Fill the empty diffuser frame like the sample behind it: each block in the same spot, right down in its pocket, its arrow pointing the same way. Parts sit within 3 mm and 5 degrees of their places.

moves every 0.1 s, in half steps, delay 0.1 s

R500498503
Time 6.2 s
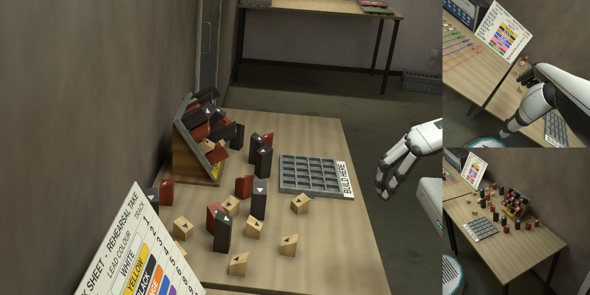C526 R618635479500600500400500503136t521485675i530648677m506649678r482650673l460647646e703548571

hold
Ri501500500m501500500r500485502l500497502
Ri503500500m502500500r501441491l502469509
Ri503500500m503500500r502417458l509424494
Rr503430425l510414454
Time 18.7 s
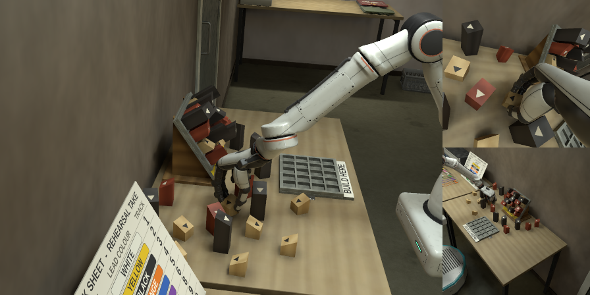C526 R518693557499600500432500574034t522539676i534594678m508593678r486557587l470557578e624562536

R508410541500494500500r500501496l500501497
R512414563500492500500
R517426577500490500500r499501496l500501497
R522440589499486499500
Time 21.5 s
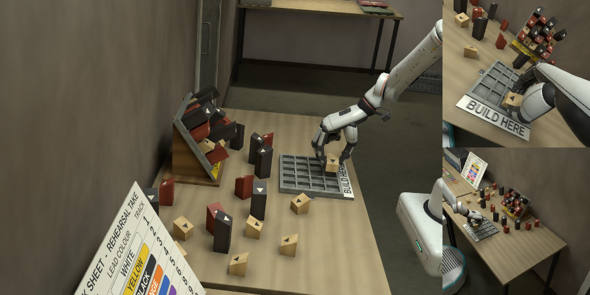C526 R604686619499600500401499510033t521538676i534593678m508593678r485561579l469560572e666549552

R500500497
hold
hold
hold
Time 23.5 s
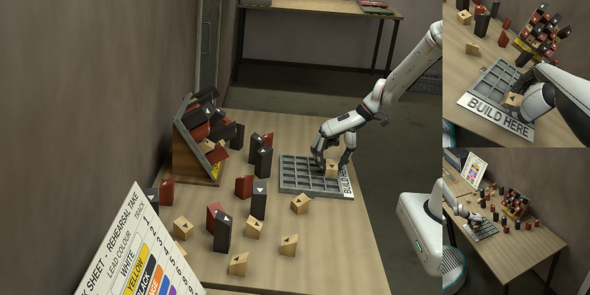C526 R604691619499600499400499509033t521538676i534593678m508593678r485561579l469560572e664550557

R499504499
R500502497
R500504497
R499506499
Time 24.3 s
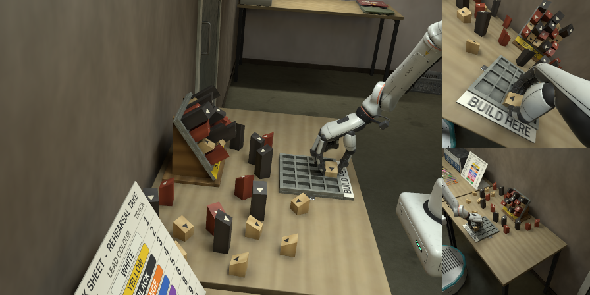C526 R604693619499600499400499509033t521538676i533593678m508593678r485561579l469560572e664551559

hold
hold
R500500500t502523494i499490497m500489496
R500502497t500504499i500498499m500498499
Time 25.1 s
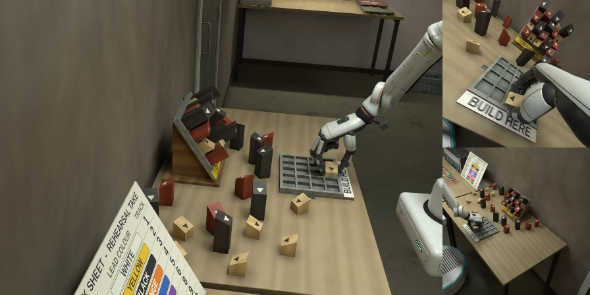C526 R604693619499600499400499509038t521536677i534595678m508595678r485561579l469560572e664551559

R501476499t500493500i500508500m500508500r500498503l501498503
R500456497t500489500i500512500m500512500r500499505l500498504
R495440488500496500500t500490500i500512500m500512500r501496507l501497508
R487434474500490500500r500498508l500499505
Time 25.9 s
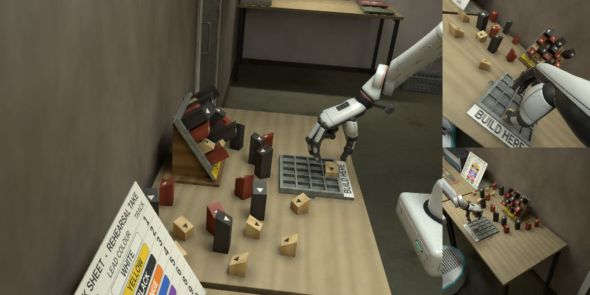C526 R600677608499600500400499494065t521523677i534610678m508610678r486558590l469557581e669548543

R457494406497462500500r500500502l500500502
R457496409499462501500
R458498408497462503500l501499501
R458500408497462503500l501499501
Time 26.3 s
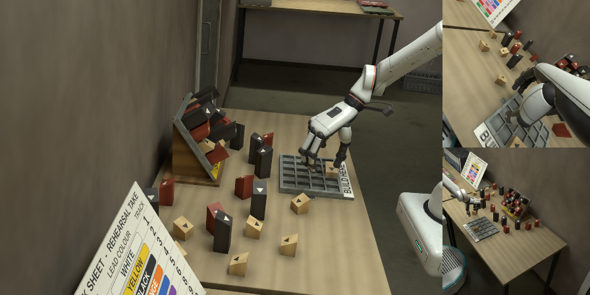C526 R591675588500600501406500466065t521523677i534610678m508610678r486557594l469556583e670547539

R458502408496462501500
R457504406497462500500
R457506406499462501500
R458508408497464503500
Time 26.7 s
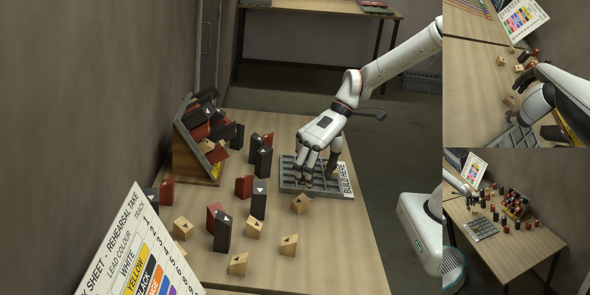C526 R580676566501600501422501438065t521523677i534610678m508610678r486557594l470555584e668548539

R458508408496464504500
R457508409497462503500
R458510408497462503500
R458512408496464501500
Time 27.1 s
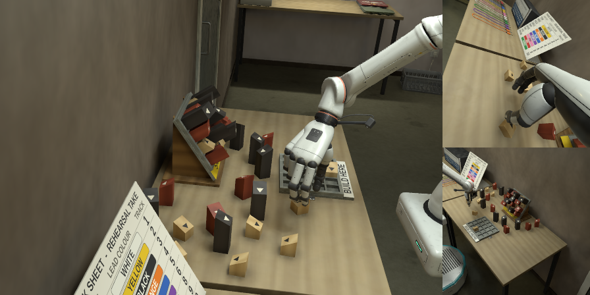C526 R573677548500600501439501421065t521523677i534610678m508610678r486557594l470555584e661548541

R458514408496462501500
R458516408497462503500
R461518414497466503500
R465520421497468503500
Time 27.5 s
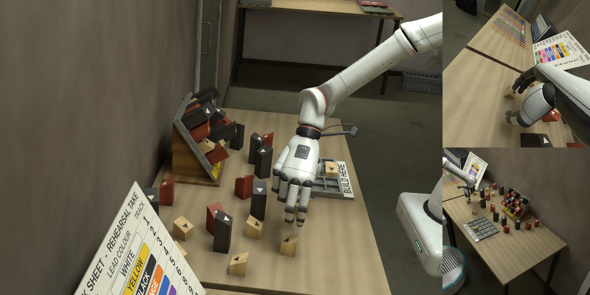C526 R562681526500600501467501406065t521523677i534610678m508610678r486557594l470555584e649551541

R474520442497476503500
R484516465497486503500
R494508484
hold
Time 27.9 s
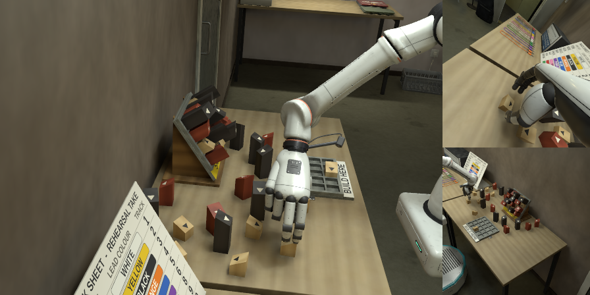C526 R557685515500600501482501402065t521523677i534610678m508610678r486557594l470555584e639554539

hold
hold
hold
hold
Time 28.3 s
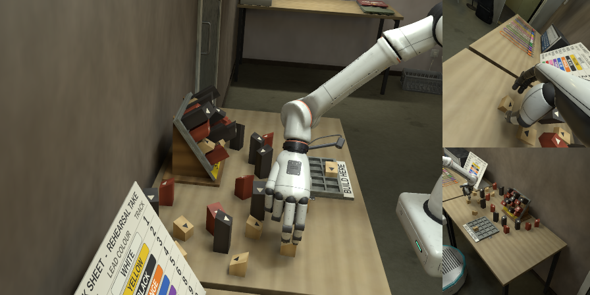C526 R557685515499600500482500402065t521523677i534610678m508610678r486557594l470555584e639554539

hold
R503500503
hold
hold
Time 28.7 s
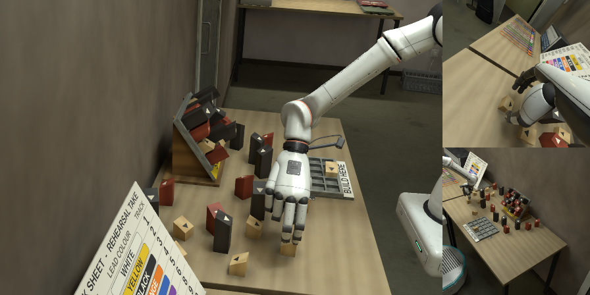C526 R557685515499600500481500402065t521523677i534610678m508610678r486557594l470555584e639554539

R503498500
hold
R501504501t500505500i500495500m501495500
R503516503499498499500
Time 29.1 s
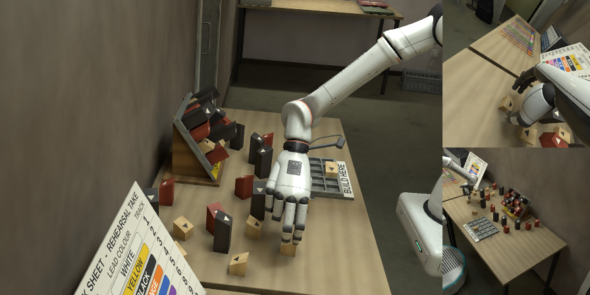C526 R558685515499600500481500402065t521523677i534610678m508610678r486557594l470555584e639554539

R501530504t500505500i500495500m500495500
R500542503t500504500i500495500m500495500
R501542501t500504500i500495500m500495500
R503530500t500504500i500495500m500495500
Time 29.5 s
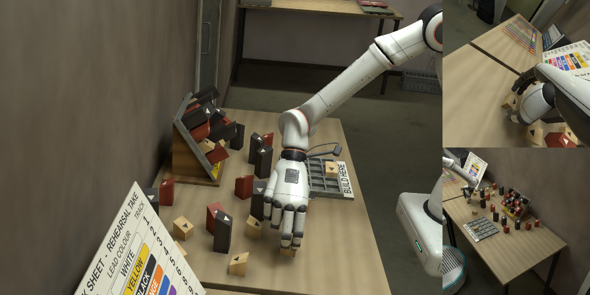C526 R558693515500600500482500402052t521529677i534602678m509602678r486557594l470555584e634556540

R501516501t500504500i500495500m500495500
R501504501t500504500i500495500m500495500
Rt500504500i500495500m500495500
R503498500t500504500i500495500m500495500
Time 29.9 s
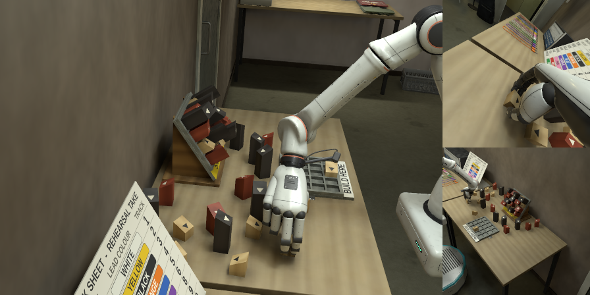C526 R557696515500600500482500402041t522534677i534596678m509596678r486557594l470555584e631558541

Rt500505500i500495500m500495500
Rt500506499i499497499m500497499r500500499
Rt501520495i499491497m499491496r500500496l500500497
Rt503534489i498485495m499485493l501500496
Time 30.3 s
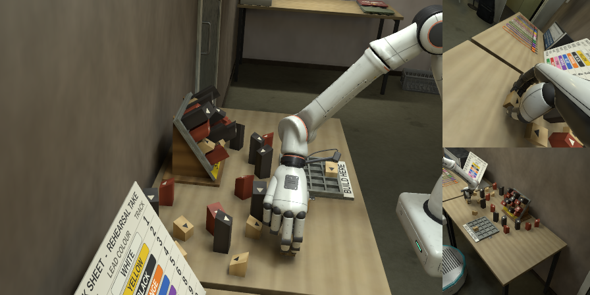C526 R558696515500600500482500402036t521536677i534593678m509593678r486557594l470555584e631558540

Rt503537488i498483495m499483493r500500496l501501496
R503488503t503537488i497481495m499482493r500500496l501501496
R504472504r500500496
R515456522500508500500r500501496l500501497
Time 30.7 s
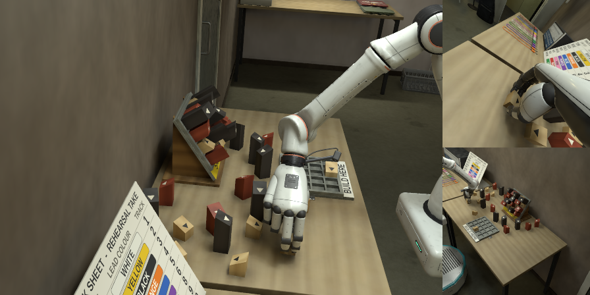C526 R558694516500600500482500402034t521538677i533593678m508593678r486557588l470557579e632558540

R532450549500520500500t504537487r500501496l500501497
R545450572500528500500
R552460585500532500500r499501496l500501497
R549472591501534499500
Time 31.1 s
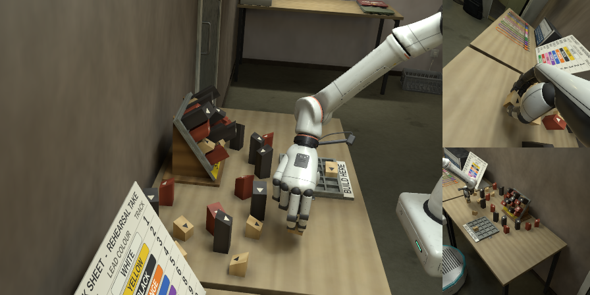C526 R564684527499600499467499406033t521538676i533593678m508593678r486558584l470558575e645552542

R544478595500536497500
R540482596500536497500i498481494r500502498l500501498
R537484599503536497500
R532488599503536497500
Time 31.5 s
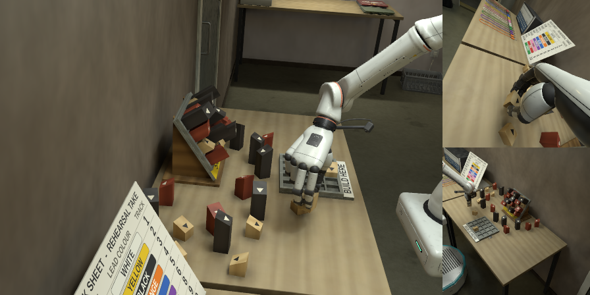C526 R573679548498600498443497418033t521538676i533593678m508593678r486559581l469559573e658549543

R524490600503536497500r499502499
R522492600503536497500
R517492601503536497500
R512494604503536497500
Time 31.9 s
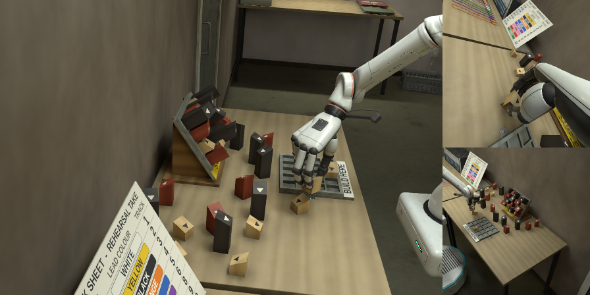C526 R579677570498600498423498437033t521538676i534593678m508593678r485561580l469559572e663548543

R506496604503536497500
R500498603503538497500
R496500605504538499500
R492504603503536500500
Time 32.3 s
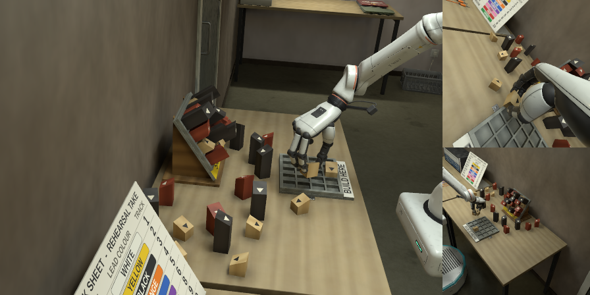C526 R579677589499600498410498457033t521538676i534593678m508593678r485561580l469559572e662549548

R486506606503536500500
R482510607504538499500
R478512605504538499500
R475520600504534502500
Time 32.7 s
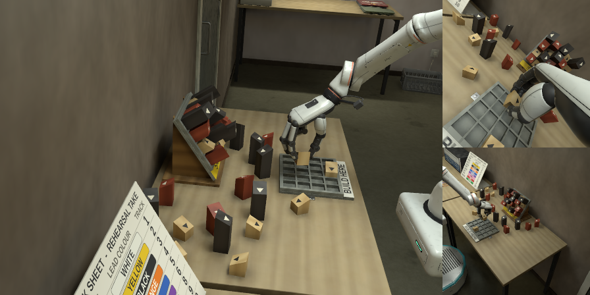C526 R576679614500600498401500487033t521538676i534593678m508593678r485561580l469559572e657551556

R474528590504530502500
R479532569504524502500
R486530540504516502500
R494522517
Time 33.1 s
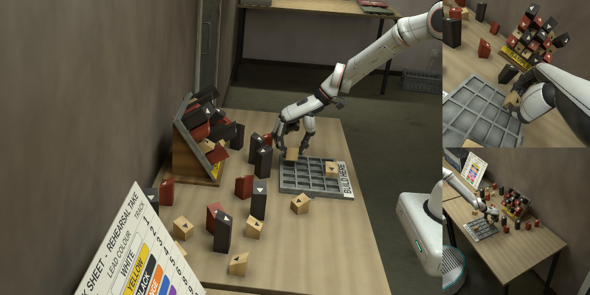C526 R571685631499600498400500507033t521538676i534593678m508593678r485561580l469559572e651556567

hold
hold
R499498499
hold
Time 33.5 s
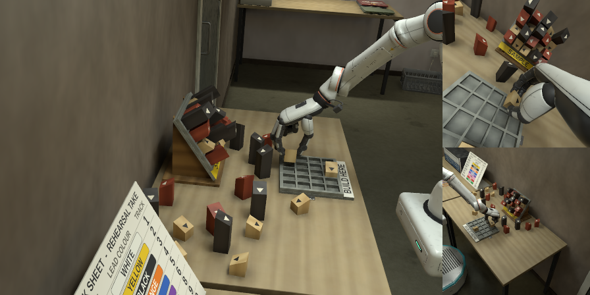C526 R570687633499600500400499509033t521538676i534593678m508593678r485561580l469559572e650557569

hold
hold
hold
hold
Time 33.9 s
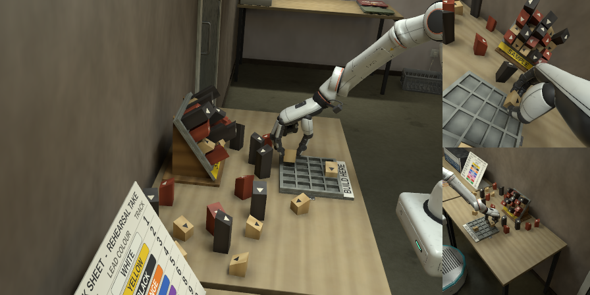C526 R570687633499600500400499509033t521538676i534593678m508593678r485561580l469559572e650557569

R500498497
hold
hold
hold
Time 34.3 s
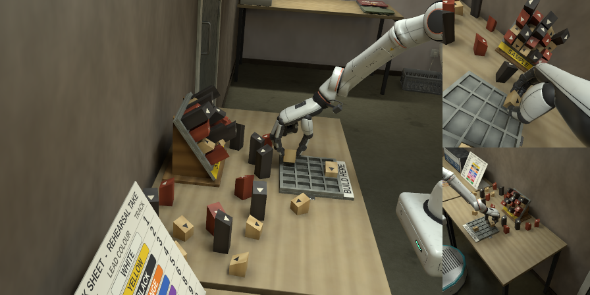C526 R570687633499600500400499509033t521538676i534593678m508593678r485561580l469559572e650557569

R501504499
R501514499497500500500
R501518499496500501500
R501512499
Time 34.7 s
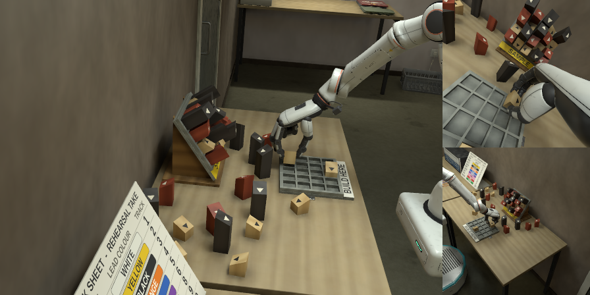C526 R570689632499600499400499509033t521538676i534593678m508593678r485561580l469559572e649558570

R501508499
R501506499
R501506499
R501506499
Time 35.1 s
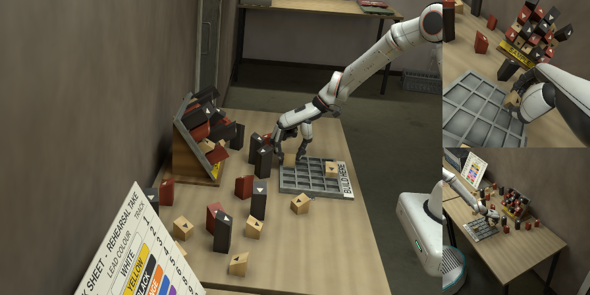C526 R570691633498600498400499509033t521538676i534593678m508593678r485561580l469559572e649559571

R502508496
hold
R500502497
R500504497
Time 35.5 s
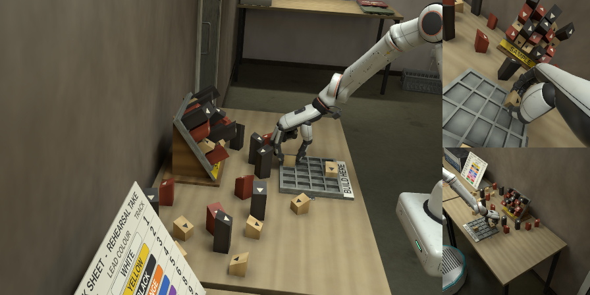C526 R570693633498600498400499509033t521538676i534593678m508593678r485561580l469559572e648559572

R501508499
R501508499
R501508499
R500508497
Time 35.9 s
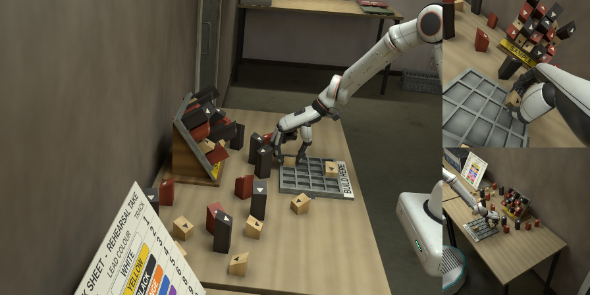C526 R570694633498600498400498509033t521538676i534593678m508593678r485561580l469559572e648560573

hold
hold
R501502499t502519496i499491498m500491497
R501504499t500500501i500499500m500499500
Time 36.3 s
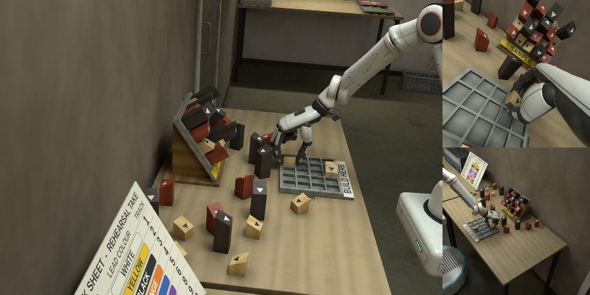C526 R570694633498600498400498509033t521538676i534593678m508593678r485561580l469559572e648560573

Rt500499500i500501500m500501500
R503504497t500499500i500502500m500502500
R503500497t500499499i500502500m500502500
R501492499t500498500i500502500m500502500
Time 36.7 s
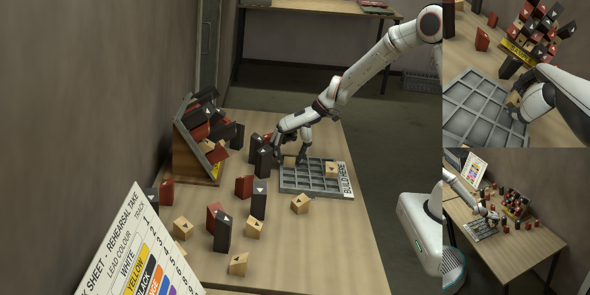C526 R570695632498600498400499509038t521535677i534595679m508595678r485561580l469559572e647560573

R501474499t500493499i500509499m500509499r500497504l501498505
R501456499t500494500m500509500r500498504
R500440503r500497509l501497508
R494432511i500502500m500502500r500499506l500499505
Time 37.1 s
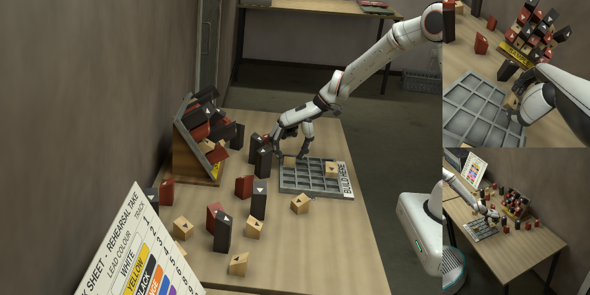C526 R570688632498600498400498509053t521529676i534603678m509604678r485559584l469557576e649558571

R479438539500504500500l500500504
R462452568501506499500r500500503l501500502
R453468585500508497500r500500503l501500502
R451480589501508499500r500500503l501500502
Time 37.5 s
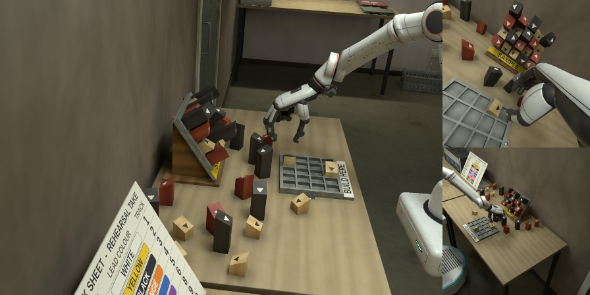C526 R564676643499600499401499512055t521528677i534604678m509604678r485558590l469556582e649558570

R454490586503508500500r500500503l501500502
R459500576504508502500r500499502
R470510553504506502500l501499501
R483514529
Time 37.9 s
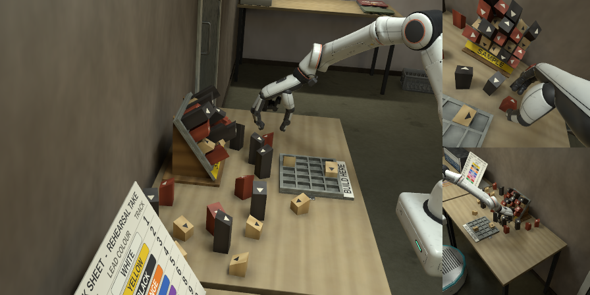C526 R555676661500600499402500518055t521528677i534604678m509605678r486557593l470556584e642567581

R493510510504502502500
hold
hold
R503498497
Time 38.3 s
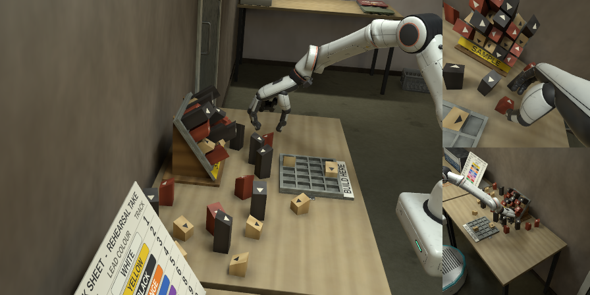C526 R553678663500600500402500519055t521528677i534604678m509605678r486557594l470555584e640570584

hold
hold
R501518499500502500500t500503500i500498500m500498500
R504540499t500505500i500496500m500495500
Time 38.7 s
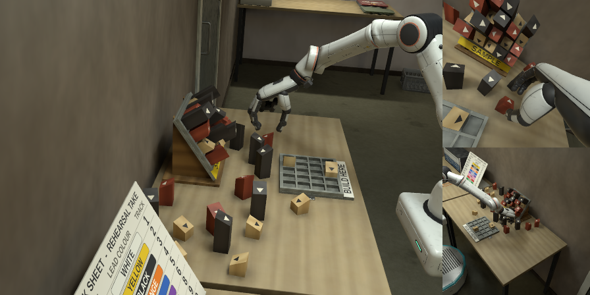C526 R553678663499600501402499519055t521528677i534604678m509605678r486557594l470555584e640569584

R503556497500502500500
R501552499t500504500i500496500m500495500
R500536497t500504500i500496500m500495500
R501514499i500496500
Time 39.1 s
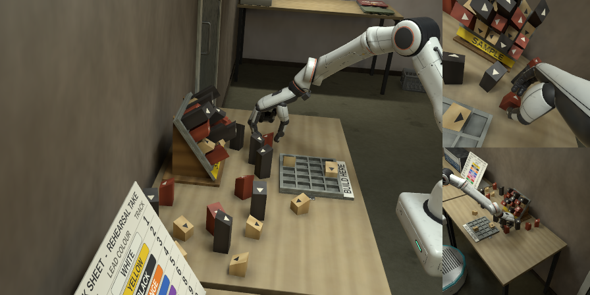C526 R553690663500600500402500520044t521534677i534599678m509598678r486557594l470555584e638573587

R503502497t500504500i500496500m500495500
R503500497t500504500i500496500m500495500
Rt500499500i500496500m500501500
Rt501512497i499495499m500495498r500500498l500500499
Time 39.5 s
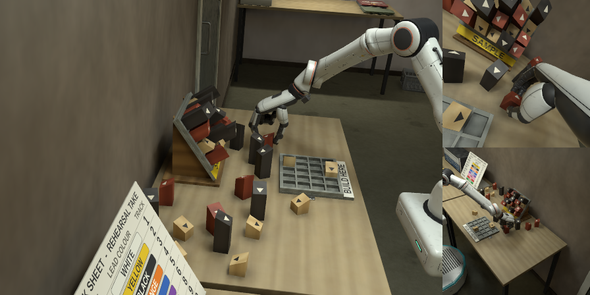C526 R553691663500600500402500520037t521536677i534595678m509594678r486557594l470555584e638573587

Rt502527492i498490497m500489495r500500496l500500497
Rt504538487i498485495m500483493r500500496l501501496
R500494497t504535488i498484495r500500496l501501496
R502480496500502500500t504535488i498483495m499482493r500500496l501501496
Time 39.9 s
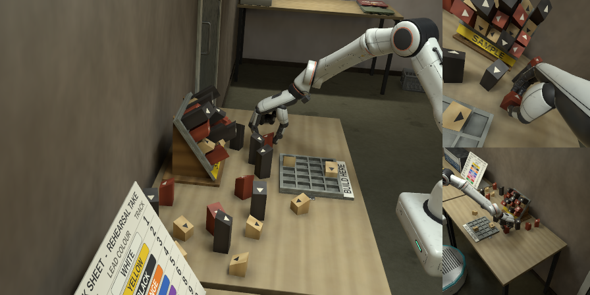C526 R553691663500600500402500520034t521539676i534594678m509594677r486557590l470556581e638573587

R505466493500506500500r500501496
R513460485501518501500r500501496l501501497
R522462477500528500500r500501496l500501497
R527468470500534500500
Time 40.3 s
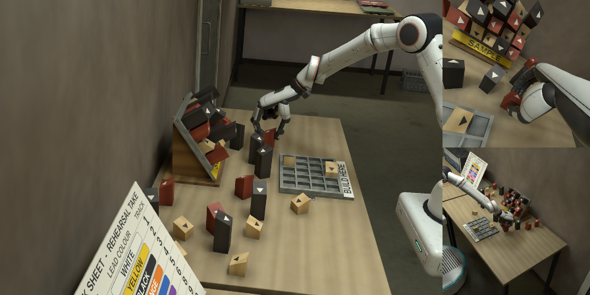C526 R555684661499600501404499529034t521539676i533594678m509594677r486557585l470557577e640569583

R527472470500536500500r500501496l500501497
R527478470500538500500
R527480470499536499500
R525484471500532497500r499502499l500501499
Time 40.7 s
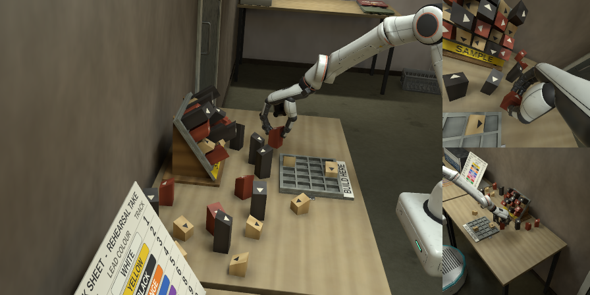C526 R561679655498600500416498555034t521539676i533594678m509594677r486558581l469558573e645560573

R522486474500530497500
R521488478500528497500
R519488480500526497500r500502499
R518490481500524497500
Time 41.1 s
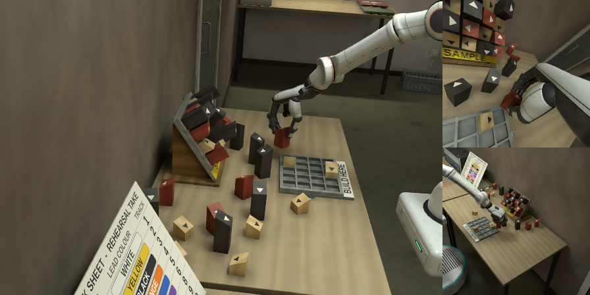C526 R565677651499600500429499570034t521539676i533594678m509594677r485560580l469559573e649556564

R518490481500524497500
R519492480500524497500
R519490480501526499500
R521490478500528500500
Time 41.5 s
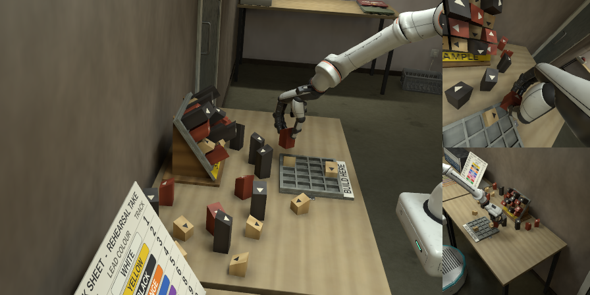C526 R569675646499600500445499583034t521539676i533594678m509594677r486561580l469559572e651553559

R524488475499532499500
R527490473500536497500
R525490471500538497500
R525490471501538499500
